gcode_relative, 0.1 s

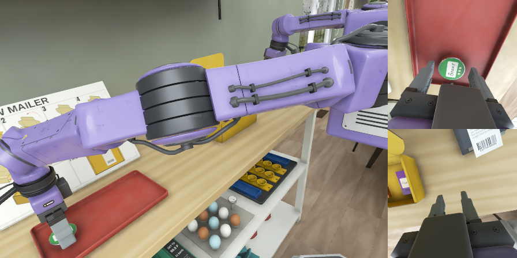R 505 -256 171, 26 0 -97, 1 -100 0, 36. L 482 667 31, -1 -1 -100, -100 -1 1, 75. Base. Camera -9 668 423, 68 -59 -43, -69 -72 -10

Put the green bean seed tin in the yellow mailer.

T2 G91 G1 X0.2 Y-0.3 Z-1.1
